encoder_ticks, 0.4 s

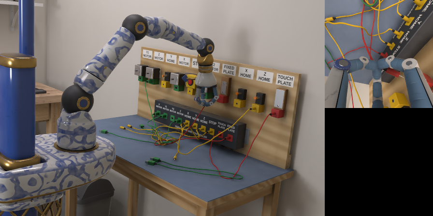R joints 9 33 -5 75 5 64 -14, 620 -110 207, 15 0 -99, 99 -2 15, 1, tips 0 -10 132, 8 0 134, -7 -1 135. Torso joints 577. Base. Camera -689 -1252 582, 66 71 -23, 74 -67 7
2147,2423,1990,2900,2107,2772,1893,1,0,-10,132,8,0,134,-7,-1,135,577,0,0,2048

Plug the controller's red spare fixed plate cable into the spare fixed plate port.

2141,2510,1988,2750,2103,2857,1914,0,0,-6,128,-6,-4,124,8,-4,124,577,0,0,2048
